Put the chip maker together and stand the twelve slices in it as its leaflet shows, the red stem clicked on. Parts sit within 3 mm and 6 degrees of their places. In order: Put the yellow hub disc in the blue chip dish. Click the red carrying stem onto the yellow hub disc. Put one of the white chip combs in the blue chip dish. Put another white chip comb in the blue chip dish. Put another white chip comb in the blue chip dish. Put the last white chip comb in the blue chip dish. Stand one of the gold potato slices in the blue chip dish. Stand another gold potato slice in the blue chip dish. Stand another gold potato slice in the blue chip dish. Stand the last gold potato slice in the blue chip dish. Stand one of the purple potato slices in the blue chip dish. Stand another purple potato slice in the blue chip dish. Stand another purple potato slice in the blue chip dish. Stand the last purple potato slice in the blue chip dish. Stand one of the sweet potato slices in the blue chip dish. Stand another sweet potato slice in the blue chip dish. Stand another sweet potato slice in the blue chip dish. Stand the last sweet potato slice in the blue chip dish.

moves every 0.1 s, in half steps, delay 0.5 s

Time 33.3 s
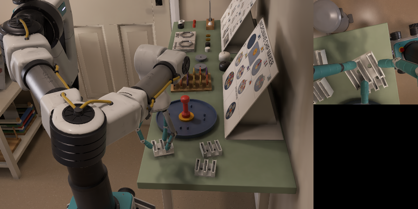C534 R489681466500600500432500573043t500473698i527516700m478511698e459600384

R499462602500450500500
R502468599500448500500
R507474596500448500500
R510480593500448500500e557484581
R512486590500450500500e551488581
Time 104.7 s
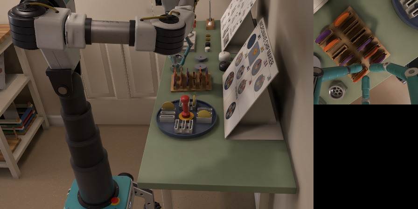C534 R508678584502600499403502478016t500485700i512507699m488507699e500605495

R499508504
hold
hold
hold
R497514500
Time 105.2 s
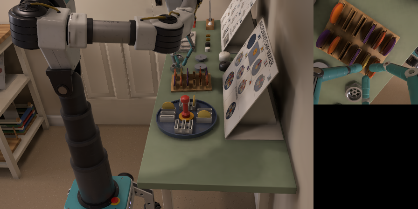C534 R509683592500600500400500504016t500485700i512507699m488507699e498609504

R497528500
R497536500
R497532500
R499520502
hold
R499504502
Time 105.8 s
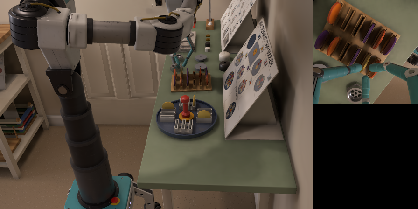C534 R510684592500600500400500507016t500485700i512507699m488507699e498609504

Rt500504500i498499500m502499500
Rt500506500i496498500m504498500
Rt500506500i496498500
Rt500506500i496498500m504498500
Rt500501499i500499500m504497500
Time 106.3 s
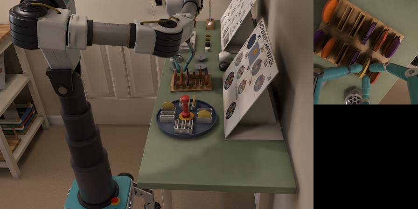C534 R509690592500600500400500507016t500485700i512507699m488507699e497612504

Rt500500499m504497500
Rt500506498i495496498m503497498
Rt500510497i492495497m504497497
R497494503
R497476503t500507498i495495498m504495498
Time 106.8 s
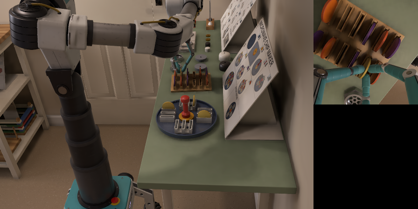C534 R509690592500600500400500507007t500491700i508506700m491506700e497612504

R496452499i496494498
R490430478
R479420450500502500500
R467424419500504500500i495495498m505496498
R458432393
